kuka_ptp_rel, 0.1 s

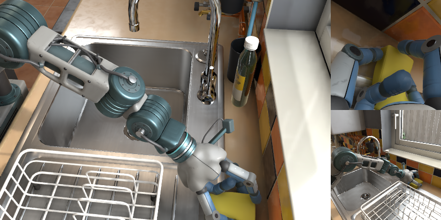R joints -87 6 44 82 7 3 93, 219 810 22, 24 74 -63, 96 -29 3, 56, tips 0 -20 159, 39 0 158, 0 55 158, 24 0 97. Torso joints 555. Camera 586 697 669, -68 -8 -73, -11 99 0

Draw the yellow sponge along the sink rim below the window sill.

PTP_REL {A1 -1.07, A2 -0.43, A3 -0.20, A4 0.46, A5 1.17, A6 -0.12, A7 0.88}
GRIP(40.7)
